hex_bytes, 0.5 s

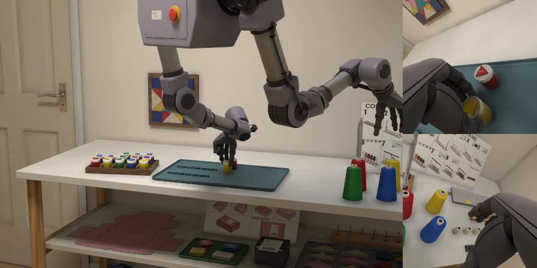R 588 347 1754, 0 100 0, 79 0 61, 96, tips 15 -12 123, 26 105 124, 5 106 125, -16 106 122, -40 102 103. L 104 560 2183, 0 100 0, 38 0 -93, 31, tips 15 -23 124, 22 -69 126, 5 -69 125, -11 -40 63, -27 -38 56. Base. Camera 610, 0 20 98, 100 0 0

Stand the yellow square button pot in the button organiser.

8008008008008008000008008008008008008008008008008008008008008008007A07AF4CB8018067E4D498008008008008008008008008007FF7F37C67FF7F37D8800800800
